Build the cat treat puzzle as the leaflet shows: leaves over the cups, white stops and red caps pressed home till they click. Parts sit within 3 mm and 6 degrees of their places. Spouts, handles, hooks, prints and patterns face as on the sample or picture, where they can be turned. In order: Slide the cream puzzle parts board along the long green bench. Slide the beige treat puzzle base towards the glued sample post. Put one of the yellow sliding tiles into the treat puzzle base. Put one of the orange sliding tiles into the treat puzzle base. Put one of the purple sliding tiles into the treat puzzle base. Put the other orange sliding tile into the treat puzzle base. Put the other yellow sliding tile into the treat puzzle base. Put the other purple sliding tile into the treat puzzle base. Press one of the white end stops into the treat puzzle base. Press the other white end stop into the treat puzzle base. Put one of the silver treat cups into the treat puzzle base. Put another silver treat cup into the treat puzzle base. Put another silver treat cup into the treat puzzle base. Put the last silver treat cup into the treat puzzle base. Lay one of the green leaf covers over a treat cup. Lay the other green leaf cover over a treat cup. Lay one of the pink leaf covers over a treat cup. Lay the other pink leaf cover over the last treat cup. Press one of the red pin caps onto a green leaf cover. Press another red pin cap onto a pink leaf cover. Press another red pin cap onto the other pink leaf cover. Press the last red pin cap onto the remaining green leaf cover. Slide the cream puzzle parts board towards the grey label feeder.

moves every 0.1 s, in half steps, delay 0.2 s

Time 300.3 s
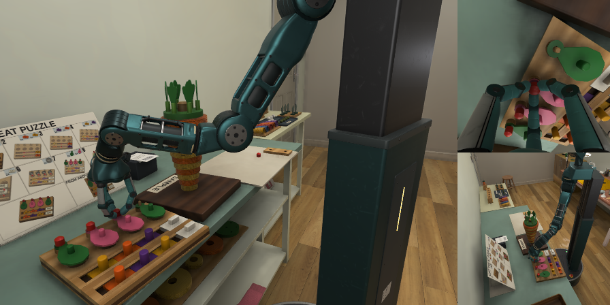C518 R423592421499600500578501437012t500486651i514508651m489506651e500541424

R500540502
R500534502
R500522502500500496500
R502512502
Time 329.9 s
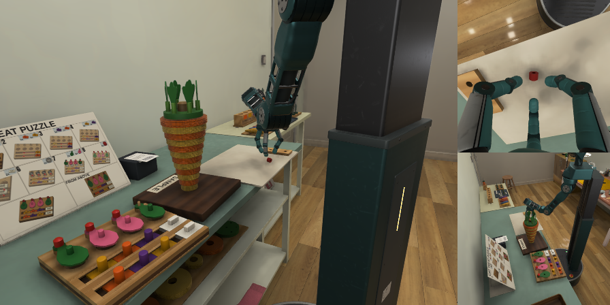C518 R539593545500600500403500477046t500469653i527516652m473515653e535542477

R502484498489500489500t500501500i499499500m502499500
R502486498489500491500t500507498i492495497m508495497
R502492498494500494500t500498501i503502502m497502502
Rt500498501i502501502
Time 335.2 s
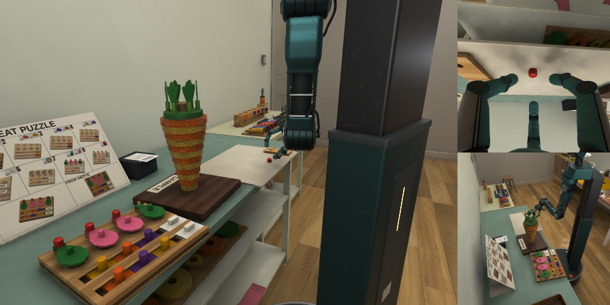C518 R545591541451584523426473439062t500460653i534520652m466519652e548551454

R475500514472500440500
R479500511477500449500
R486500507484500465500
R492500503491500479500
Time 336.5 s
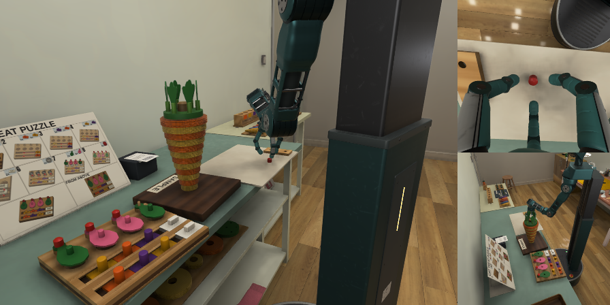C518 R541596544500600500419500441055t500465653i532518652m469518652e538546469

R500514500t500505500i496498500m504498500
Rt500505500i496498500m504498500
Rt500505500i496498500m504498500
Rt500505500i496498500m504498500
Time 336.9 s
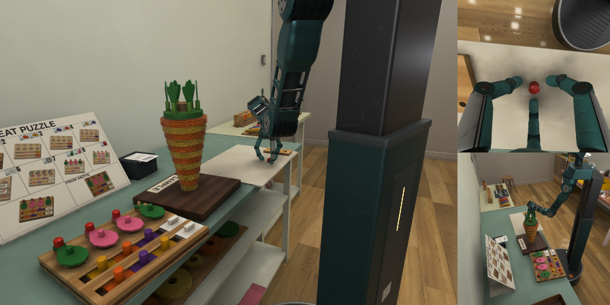C518 R541601544500600500419500441045t500471653i527516652m473515652e538546468

Rt500505500i496498500m504498500
Rt500505500i496498500m504498500
Rt500505500i496498500m504498500
Rt500505500i496498500m504498500
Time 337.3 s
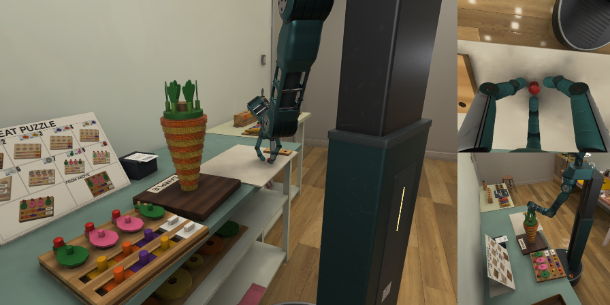C518 R541601544500600500419500441033t500477653i523513652m478513652e538546468

Rt500505500i496498500m504498500
Rt500505500i496498500m504498500
Rt500505500i496498500m504498500
Rt500505500i496498500m504498500
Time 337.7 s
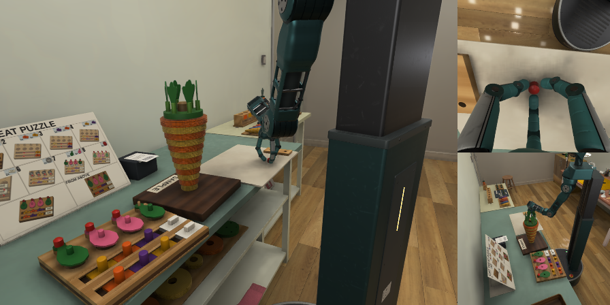C518 R541601544500600500419500441022t500483653i519511652m482510652e538546468

R500498500t500505500i496497500m504497500
R500486500t500505498i493496497m506496497
R500470498t500514492i482489489m518490489
R495444492500496500500t500522485i472484479m528484479
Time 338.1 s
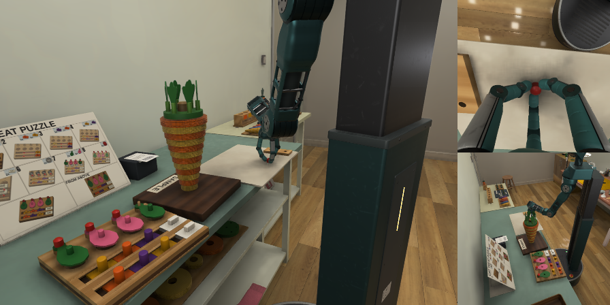C518 R541601544500600500419500441016t500487653i516509653m485509653e538546468

R487424481500492500500t500523485i470483477m530483477
R471428458500484500500t500521486i470483477
R458450435500474500500t500519488
R446476415498468500500i470483477
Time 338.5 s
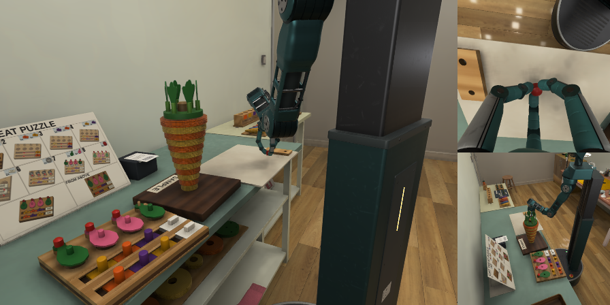C518 R539588541500600501421500438011t500491650i515509652m486508652e537547466

R441492404498466500500
R443500398498468500500
R447500397500470500500
R449502397500472500500
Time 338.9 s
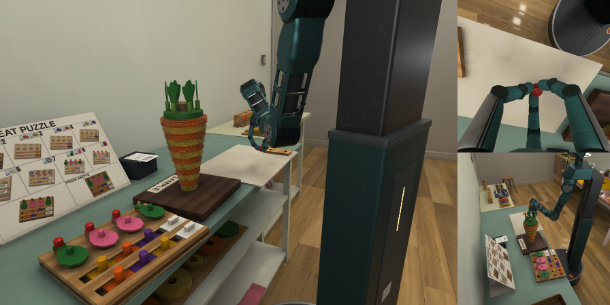C518 R528583523500600500437500422011t500492650i515509652m486508652e538552450

R449502395498474500500t500518489i469484477m530484477
R451500395498474502500i469484477m530484477
R451500395498472502500i469484477m530484477
R453502395498470500500i469484477m530485477
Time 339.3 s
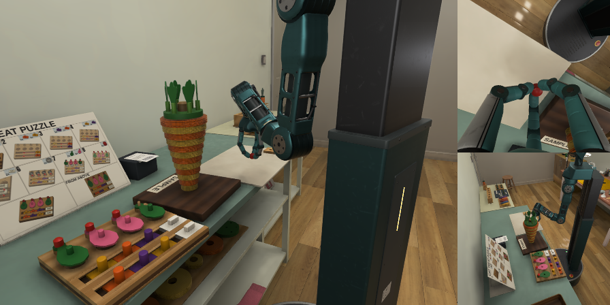C518 R517583502501600501454501411011t500491650i515509652m486508652e544554434

R453502395498468500500i469484477m530485477
R453502395498464502500i469484477m530485477
R451502395498462502500i469484477m530485478
R449502397498458500500i469484476m530485477
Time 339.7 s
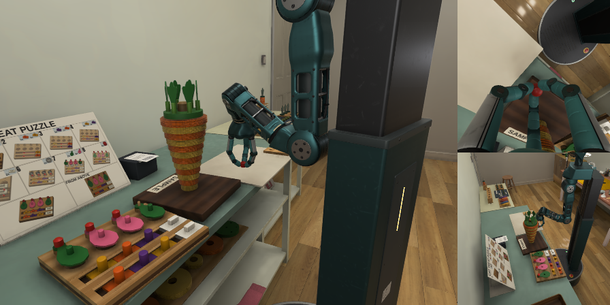C518 R508583480501600501475501403011t500491650i515509652m486508651e554553428

R447500397498456500500i469484476m531485477
R443500398498454500500i469485476m531485477
R439502398496452502500t500517489i469485477m531485477
R433502402496454502500i469485477m531486477
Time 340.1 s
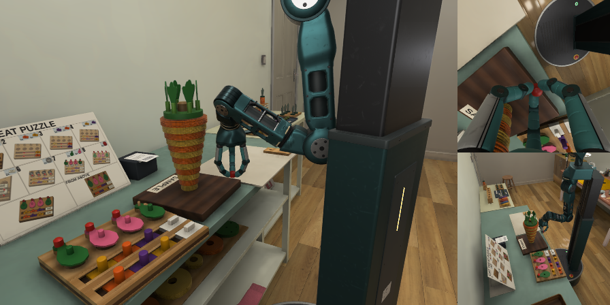C518 R497583458501600501505501400011t500491650i515509652m486508651e557553433

R429502405498456500500i469485477m531486477
R424500409498460500500i469485477m531486477
R416500415498462500500t500517490i468485477m531486477
R407500428498464500500i468485477m531486477
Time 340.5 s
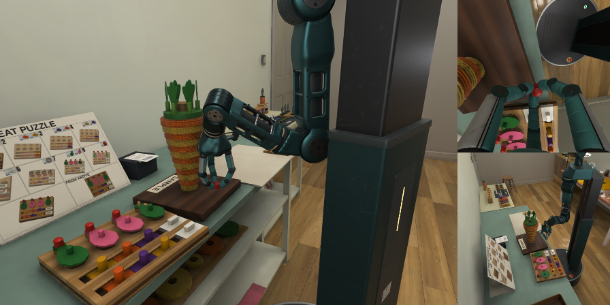C518 R484584438500600501537501407011t500491650i515509652m486508651e547554434

R400500441498466500500i468486477m531486477
R391500461498468502500i468486477m531486477
R389500485498468502500i468486477m531486477
R389500514498468502500i468486477m532487477
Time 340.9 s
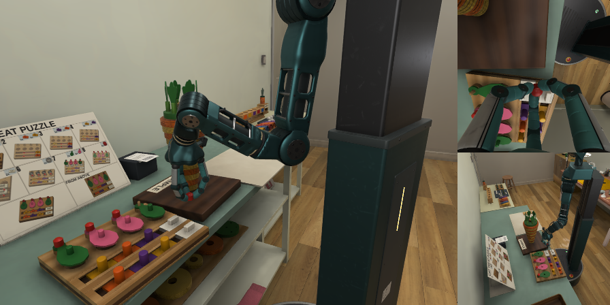C518 R465584424501600501559500419011t500491650i515509652m486508651e530553429

R394500537498472502500i468486477m532487477
R407502554500476502500i468486477m532487477
R422506559500478502500i468486477m532487477
R449512546500486502500i468486477m532487477
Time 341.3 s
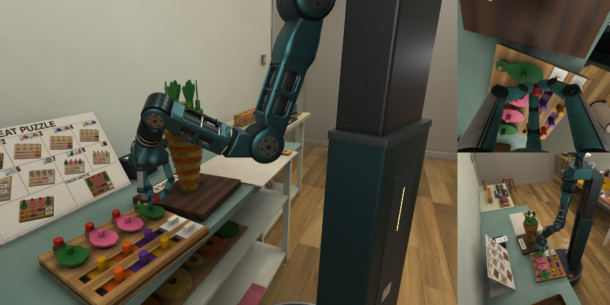C518 R443584427501600500575499434011t500491650i515509652m486508651e515548428

R472514528500492502500t500516490i468486476m532487476
R489510513i468486476m532487476
Ri468486477m532487477
Rt500516491i468486477m532487477
